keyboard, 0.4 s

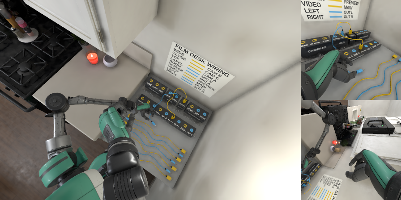R -36 445 124, 38 67 64, -85 -1 52, 10, tips 15 29 125, 15 65 125, 6 44 74, -10 40 66, -21 39 60. L 80 972 252, 43 75 -51, -75 0 -66, 10, tips 15 -29 124, 15 -66 126, 6 -44 74, -10 -40 66, -21 -39 60. Base. Camera 1028, 8 93 36, 100 -8 0

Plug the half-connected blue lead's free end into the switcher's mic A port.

R> x1 L> d18 f18 s20 q1
